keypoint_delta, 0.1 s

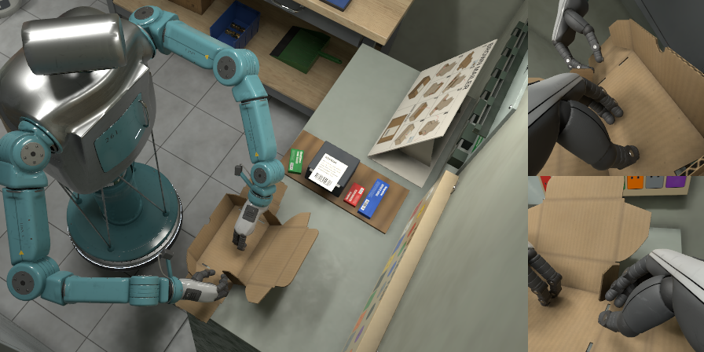R -23 1319 393, 35 71 61, 87 0 -50, 16, tips 15 32 124, 21 62 125, 4 64 126. L 51 1341 524, 4 100 -1, 40 -1 92, 44, tips 15 -17 124, 21 -76 125, 4 -76 125. Base. Camera 2209, 7 88 47, 100 -8 0

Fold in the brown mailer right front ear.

R468504475496498503504498499t500500500i501501500m500499500 L498516496506497517499502499t500501501i500480500m500499500 B500500500
